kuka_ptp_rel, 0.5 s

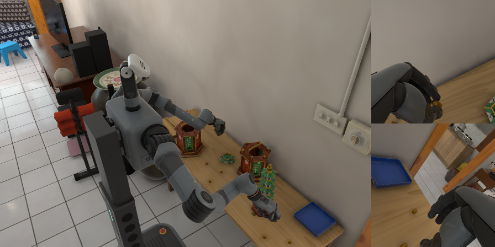R joints -17 81 -24 116 18 -65 111, 426 -506 165, 3 -4 -100, 51 -86 5, 38, tips 17 20 123, 26 74 125, 6 74 124, -13 40 67. L joints 48 43 -76 90 18 -63 90, 636 133 143, 4 1 -100, -97 -23 -5, 6, tips 17 -36 123, 25 -60 124, 6 -57 124, -14 -43 57. Torso joints 778. Base. Camera -307 -1063 1345, 40 70 -59, 85 -53 -4

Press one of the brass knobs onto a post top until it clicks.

R: PTP_REL {A1 0.20, A2 -0.23, A3 -0.27, A4 -0.10, A5 -0.23, A6 -0.11, A7 0.02}
R: GRIP(38.2)
L: PTP_REL {A1 3.92, A2 16.56, A3 3.42, A4 7.44, A5 18.98, A6 17.25, A7 -30.20}
L: GRIP(0.0)
L: SET_thumb({thumb_x -0.2, thumb_y 4.7, thumb_z 1.8})
L: SET_index({index_x -0.1, index_y -2.5, index_z 0.8})
L: SET_middle({middle_x 0.0, middle_y -2.7, middle_z 0.9})
SET_torso({t1 1.4})
